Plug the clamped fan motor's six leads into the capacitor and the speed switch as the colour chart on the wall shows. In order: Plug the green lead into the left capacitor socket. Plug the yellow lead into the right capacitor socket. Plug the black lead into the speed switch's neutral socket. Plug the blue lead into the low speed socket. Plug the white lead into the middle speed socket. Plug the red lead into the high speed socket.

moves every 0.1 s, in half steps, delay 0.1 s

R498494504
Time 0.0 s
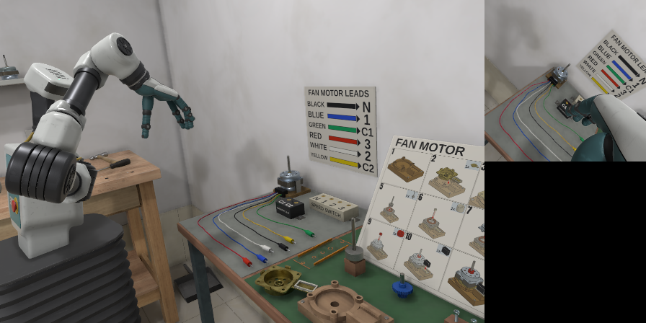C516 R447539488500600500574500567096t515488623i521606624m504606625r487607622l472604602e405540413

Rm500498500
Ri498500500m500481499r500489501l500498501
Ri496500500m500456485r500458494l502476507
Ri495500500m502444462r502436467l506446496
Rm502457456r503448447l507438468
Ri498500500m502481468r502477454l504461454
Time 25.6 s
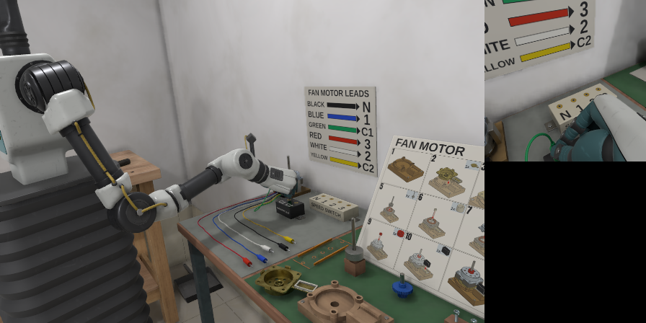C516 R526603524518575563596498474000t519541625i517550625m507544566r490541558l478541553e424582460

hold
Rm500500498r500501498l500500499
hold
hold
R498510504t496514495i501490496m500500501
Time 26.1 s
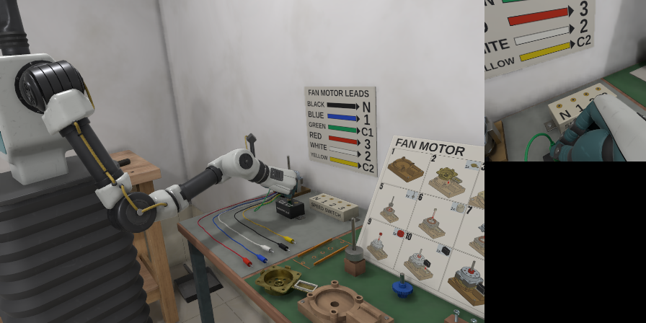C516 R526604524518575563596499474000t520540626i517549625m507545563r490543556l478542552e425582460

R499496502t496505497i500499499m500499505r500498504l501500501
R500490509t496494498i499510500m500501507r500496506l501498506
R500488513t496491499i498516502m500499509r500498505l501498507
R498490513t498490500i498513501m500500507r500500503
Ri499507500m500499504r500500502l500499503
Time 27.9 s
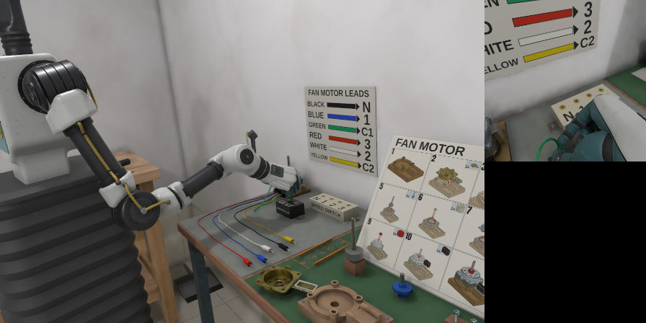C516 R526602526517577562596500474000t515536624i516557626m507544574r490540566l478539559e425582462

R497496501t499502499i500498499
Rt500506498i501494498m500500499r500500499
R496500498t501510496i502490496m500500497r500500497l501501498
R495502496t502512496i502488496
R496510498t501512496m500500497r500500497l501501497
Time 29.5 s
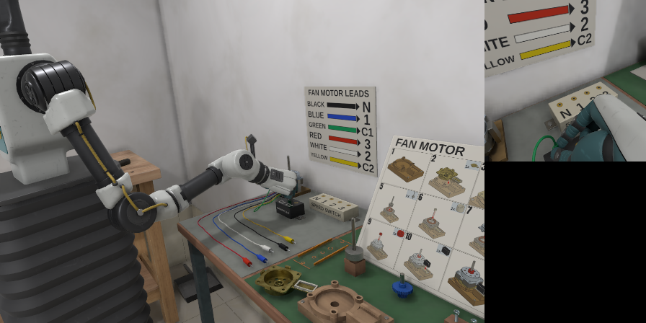C516 R526604524518575563596499474000t518538625i517553626m507544566r490542559l478541553e424582460

R499506502t499504499i501497499
R498494499496500503500t500501500i500501500
R496488494491498500500t500498500i500502500
R493482486486494498500t500496500i499504500
R492478474480492495500t500491500i499510500m500500502r500500502l500500501
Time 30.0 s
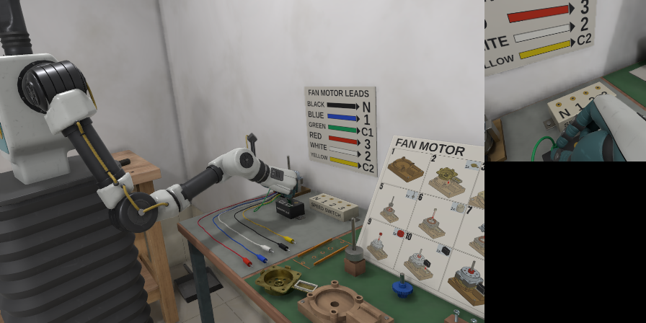C516 R525604523517577561597499474000t518537625i517554625m507544566r490542559l478541553e424582460

R488478464473490492500t498493500m500500505
R487480458468488489500i499507500l500500502
R487482456466486488500m499500505r500500502
R489486457465486490500t499500500m499500502l500500502
R489488457465488490500m500500502r500500502
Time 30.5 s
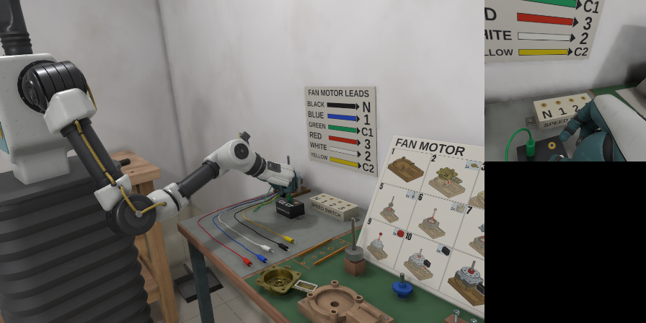C516 R523600513518589543598487485009t516529625i516564625m507544571r490542561l478541555e425581454

R488492459465488490500m500500502r500500502l500500502
R488494461465486490500
R488498461464486492500r500500502
R489498462464488492500l500500501
R490500464466488493500
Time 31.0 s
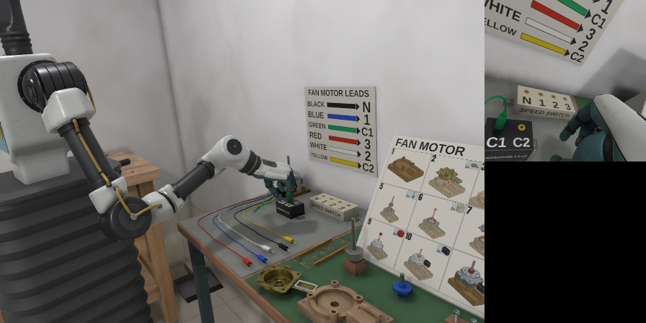C516 R521599501523596516597477502010t516529625i515565625m506543574r490542564l478541558e423581448

R491502467465486494500r500499501l500499501
R491504467462486495500r500499502l501498502
R492506470462488495500
R491508472464488496500
R491508472463488498500
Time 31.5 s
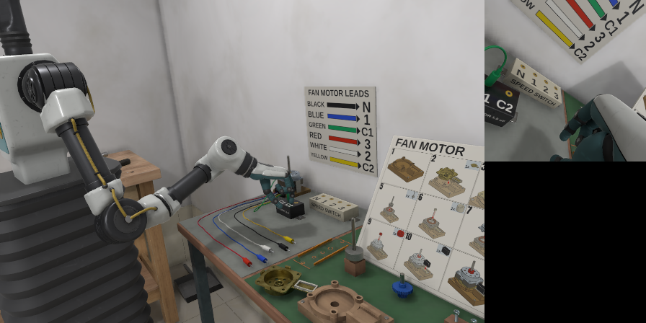C516 R519600492527596490595475520010t516529625i515565625m506543574r490541566l478539559e421581445

R492510474463488498500
R494512475463488498500
R493516477463488498500
R492518479463488498500
R493522481463488498500
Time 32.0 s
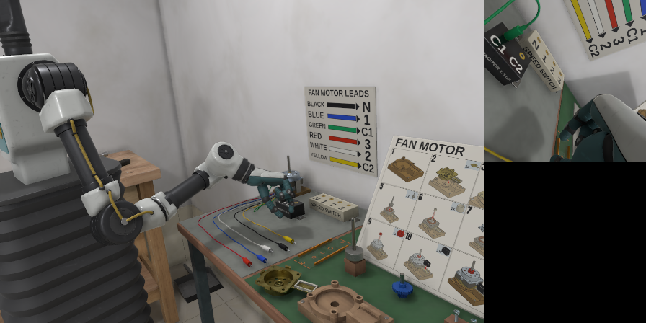C516 R518603483532586461591484539010t516529625i515565625m506543574r490541566l479539560e418582446

R494524484463488498500
R494526488466488497500
R495526491469488496500
R495524496475490497500
R496520498481494498500
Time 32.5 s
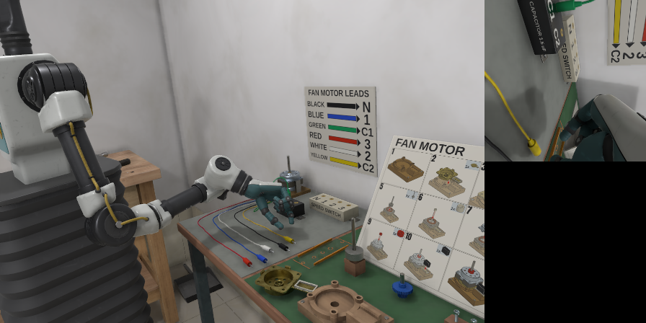C516 R517609478539570440586496551010t516529625i515565625m506543574r490541566l479539560e414584449

hold
R499502502
hold
R499498502500500500500
R499500502
R503508499500502500500
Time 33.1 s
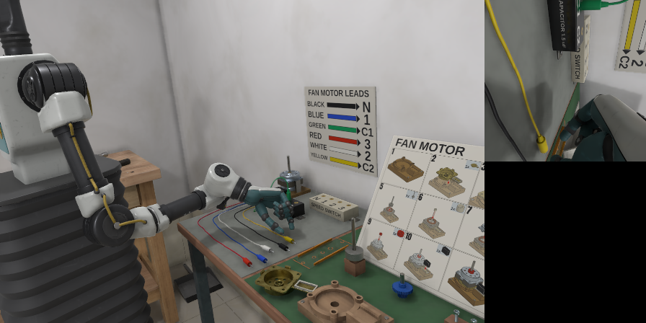C516 R517612477541564436584500554010t516529625i515565625m506543574r490541566l479539560e412584450

R504518497500504500500
R504524497
R501524498
R500520500
R497512501
